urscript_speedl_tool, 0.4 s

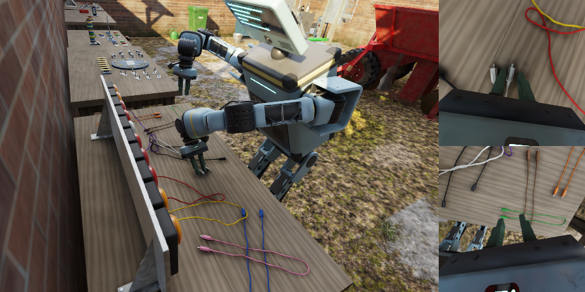R -139 460 1120, -6 100 -5, -80 -2 60, 32. L -21 670 772, 36 83 -43, -77 0 -64, 25. Base. Camera 686, 5 57 82, 100 -9 0

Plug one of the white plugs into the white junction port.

speedl(in_tool([0.000, 0.000, 0.000, 0.00, 0.00, 0.00]), a=5) # right
rq_move(181) # right
speedl(in_tool([0.002, -0.001, -0.001, -0.01, 0.01, 0.02]), a=5) # left
rq_move(255) # left
set_base([0.000, 0.000, 0.000])
